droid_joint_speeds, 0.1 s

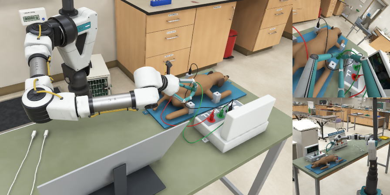R joints 82 42 -78 91 -68 38 -132, 666 76 136, 30 83 -48, 95 -32 5, 6, tips 0 -16 200, 2 4 197, -7 4 198. Torso joints 266. Base. Camera 987 -772 728, -45 67 -59, 82 57 3

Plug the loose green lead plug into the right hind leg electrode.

[0.00, 0.00, 0.00, 0.00, 0.00, 0.00, 0.00, 0.93, 0.000, 0.000, 0.000, 0.000, 0.000, 0.000, 0.000, 0.000, 0.000, 0.000, 0.000, 0.000, 0.00]
